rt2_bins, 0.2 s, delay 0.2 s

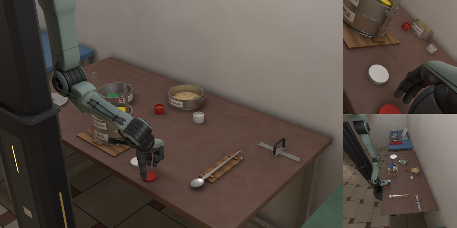R 174 -255 43, -1 0 -100, 92 40 -1, 62, tips 19 15 149, 31 96 150, 8 97 150, -13 49 80. Base. Camera -752 -1170 999, 66 57 -49, 64 -76 -2

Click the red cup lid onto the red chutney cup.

0 128 128 120 128 128 128 119 128 128 128 128 128 128 128 128 128 128 128 128 128 128 128
